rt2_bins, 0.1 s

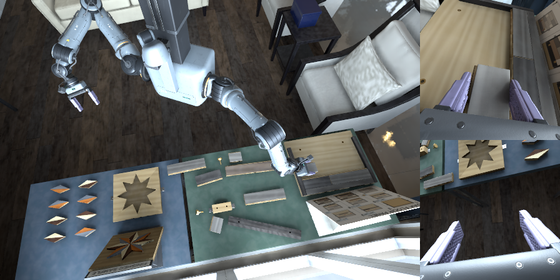R 294 -436 342, 35 45 -82, 56 -80 -20, 94. L 134 816 88, -40 68 -62, 86 51 0, 62. Base. Camera 670 445 1331, -37 -17 -91, -35 94 -4

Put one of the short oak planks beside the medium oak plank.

0 128 128 128 128 128 128 0 128 128 119 128 128 128 112 128 128 128
